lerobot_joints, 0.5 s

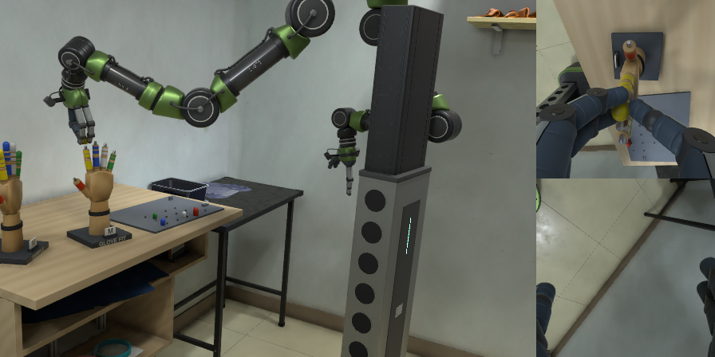R joints -1 -45 139 0 -107 36, 209 -269 134, 33 -37 -87, 76 -43 48, 126, tips 0 -75 146, 12 74 147, -12 74 147. L joints 42 41 76 30 -98 141, 563 583 300, -14 -12 -98, 98 -17 -12, 3, tips 0 10 145, 12 -6 145, -12 -13 146. Torso joints 827. Base. Camera -730 1457 552, 58 -78 -22, -79 -60 7
{"right_j1.pos": -1.0, "right_j2.pos": -44.8, "right_j3.pos": 138.7, "right_j4.pos": 0.2, "right_j5.pos": -107.5, "right_j6.pos": 35.7, "right_grip.pos": 100, "right_thumb_x.pos": 0.0, "right_thumb_y.pos": -74.9, "right_thumb_z.pos": 145.6, "right_index_x.pos": 11.5, "right_index_y.pos": 73.7, "right_index_z.pos": 146.7, "right_middle_x.pos": -11.5, "right_middle_y.pos": 73.7, "right_middle_z.pos": 146.7, "left_j1.pos": 42.1, "left_j2.pos": 40.9, "left_j3.pos": 75.7, "left_j4.pos": 30.2, "left_j5.pos": -98.3, "left_j6.pos": 141.1, "left_grip.pos": 2, "left_thumb_x.pos": 0.0, "left_thumb_y.pos": 10.5, "left_thumb_z.pos": 144.6, "left_index_x.pos": 11.5, "left_index_y.pos": -5.9, "left_index_z.pos": 145.5, "left_middle_x.pos": -11.5, "left_middle_y.pos": -12.8, "left_middle_z.pos": 146.2, "t1.pos": 826.7, "forward.pos": 0.0, "left.pos": 0.0, "turn_left.pos": 0.0}

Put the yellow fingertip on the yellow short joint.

{"right_j1.pos": -1.1, "right_j2.pos": -44.9, "right_j3.pos": 138.7, "right_j4.pos": 0.2, "right_j5.pos": -107.4, "right_j6.pos": 35.8, "right_grip.pos": 100, "right_thumb_x.pos": 0.0, "right_thumb_y.pos": -74.8, "right_thumb_z.pos": 145.6, "right_index_x.pos": 11.5, "right_index_y.pos": 73.6, "right_index_z.pos": 146.8, "right_middle_x.pos": -11.5, "right_middle_y.pos": 73.6, "right_middle_z.pos": 146.8, "left_j1.pos": 42.7, "left_j2.pos": 39.5, "left_j3.pos": 75.7, "left_j4.pos": 31.4, "left_j5.pos": -96.7, "left_j6.pos": 140.6, "left_grip.pos": 0, "left_thumb_x.pos": 0.0, "left_thumb_y.pos": 5.2, "left_thumb_z.pos": 142.5, "left_index_x.pos": 11.5, "left_index_y.pos": -6.2, "left_index_z.pos": 145.5, "left_middle_x.pos": -11.5, "left_middle_y.pos": -2.8, "left_middle_z.pos": 142.2, "t1.pos": 826.6, "forward.pos": -0.1, "left.pos": -0.1, "turn_left.pos": 0.0}
